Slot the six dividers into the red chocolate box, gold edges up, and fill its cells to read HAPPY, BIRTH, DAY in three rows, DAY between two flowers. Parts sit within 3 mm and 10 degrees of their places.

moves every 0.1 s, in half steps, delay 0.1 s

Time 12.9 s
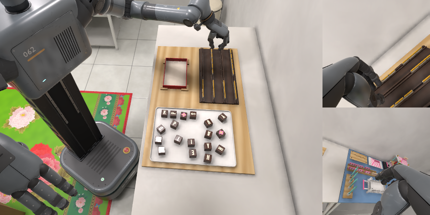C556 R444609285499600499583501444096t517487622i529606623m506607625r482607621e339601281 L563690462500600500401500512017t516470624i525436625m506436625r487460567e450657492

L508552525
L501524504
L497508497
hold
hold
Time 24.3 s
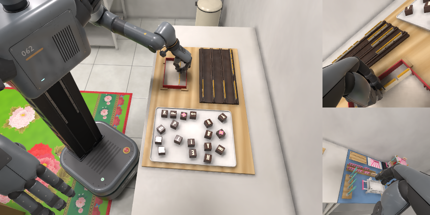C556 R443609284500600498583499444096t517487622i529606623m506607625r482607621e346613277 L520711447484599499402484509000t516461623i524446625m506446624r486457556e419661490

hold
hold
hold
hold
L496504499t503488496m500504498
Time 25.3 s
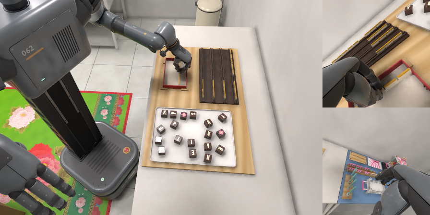C556 R443609284500600498583499444096t517487622i529606623m506607625r482607621e348615277 L520712447484599499402485509000t517461623i524446624m506446624r486457556e419661490

L498498498
hold
hold
hold
hold
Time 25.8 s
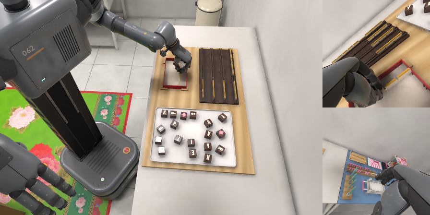C556 R443609285500600498583499444096t517487622i529606623m506607625r482607621e348616277 L520711447484599499402485509000t517461623i524446624m506446624r486457556e419661490

L496504499
L496508499
L496510499
L496512499
L496514499
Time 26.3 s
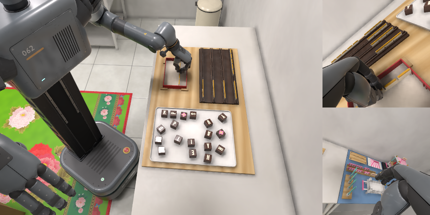C556 R443609285500600498583499444096t517487622i529606623m506607625r482607621e348616277 L520712447485599499402485509000t517461623i524446624m506446624r486457556e419661490

L496516499500500502500
hold
Re546496486 L498500500500500500500
hold
hold
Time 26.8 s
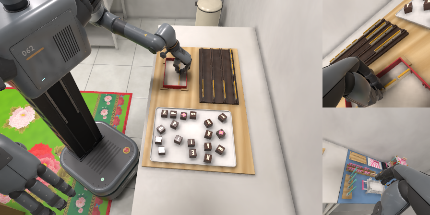C556 R444609285500600498583499444096t517487622i529606623m506607625r482607621e350617276 L520713447485599499402485509000t517461623i524447624m506446624r486457556e419661490

hold
L496500499
hold
hold
L493502497
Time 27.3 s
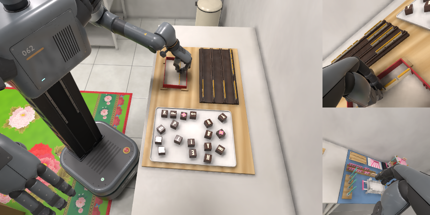C556 R443609285500600498583499444096t517487622i529606623m506607625r482607621e350617276 L520712447485599499402485509000t517461623i524447624m506446624r486457556e419661490

L491502498501500494500
L491504498499500488500
L491504498500502484500
L489502498500502484500
L490502500498500484500t501488496m500503499
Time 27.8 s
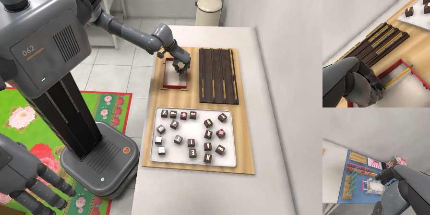C556 R443609285500600498583499444096t517487622i529606623m506607625r482607621e350617276 L520713447494600499401494510000t517461623i524446624m506446624r486457556e412661488

L492506500499500488500
L493510497
L496512499
hold
hold
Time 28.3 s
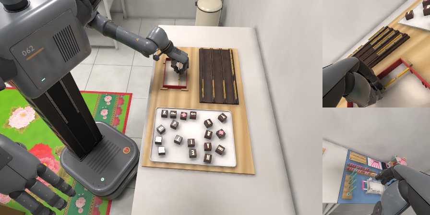C556 R443609285500600498583499444096t517487622i529606623m506607625r482607621e350617276 L519714447501600499400501510000t516461623i524446625m506446624r486457556e409661486

hold
hold
hold
L495504497
hold
hold
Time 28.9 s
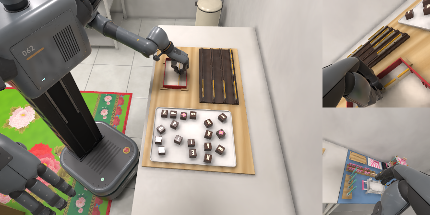C556 R443609285500600498583499444096t517487622i529606623m506607625r482607621e350617276 L519714447501600499400501509000t516461623i524446625m506446624r486457556e409661486

L494502499t501491497
Lt500496499i500502499m500501499
Lt500501500i500499500m500499500
Lt500501500i500499500
L496496499t500502500i500498500m500498500
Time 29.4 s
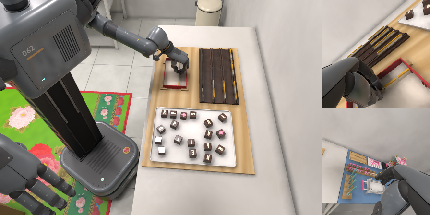C556 R443609285500600498583499444096t517487622i529606623m506607625r482607621e350617276 L519714447501600499400501510001t516462623i524445625m506445624r486457556e408661486

L498484498t500502500i500498500m500497500
L508464500t500505500i501494500m500494500r500501501
L521452503t500506500i501493500m500494500r500501505
L549454510m500495500r500503506
L573466515500500502500t501503500r500502507
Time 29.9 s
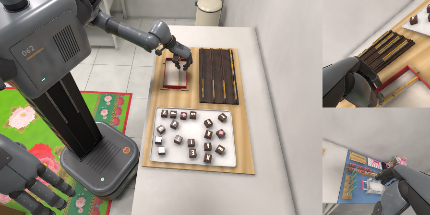C556 R443609285500600498583499444096t517487622i529606623m506607625r482607621e350617276 L525705448501600499400501510014t516468623i525437625m506438624r487459560e415661490

L588482519r500501505
L595494520502500500500r500500504
L593500520
L593498520
L591498521
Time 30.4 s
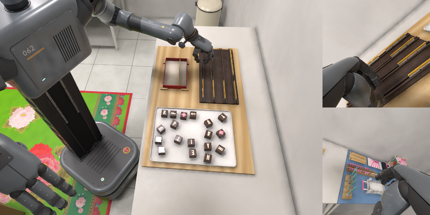C556 R444609285500600498583499444096t517487622i529606623m506607625r482607621e350617276 L551702454499600499400499510017t517470623i525437625m506436624r487460566e440661490

L593500522502498500500
L593500520
L590502519
L586506520
L576512518
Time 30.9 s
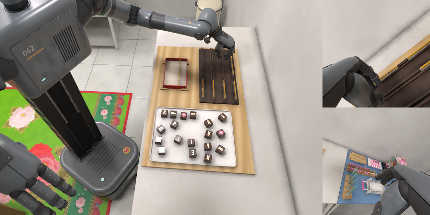C556 R444609285500600498583499444096t517487622i529606623m506607625r482607621e350617277 L577703460499600500400499509017t517470623i525437625m506436624r487460566e462658484

L554518513
L530522508
L509520502
L498512498
hold
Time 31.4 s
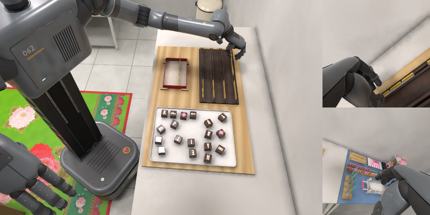C556 R444609285500600498583499444096t517487622i529606623m506607625r482607621e350617277 L587707462499600500400499509017t517470623i525437625m506436624r487460566e470656479

hold
L493502497
hold
hold
L494506499
L494512499
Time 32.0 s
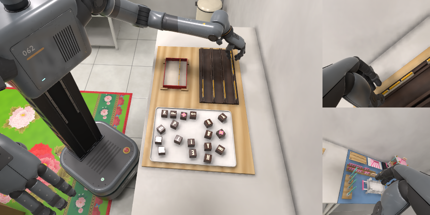C556 R443609285500600498583499444096t517487622i529606623m506607625r482607621e350617277 L587707462499600500400499509017t517470623i525437625m506436624r487460566e470657479

L495522497
L495530497
L495526497
L493516497
hold
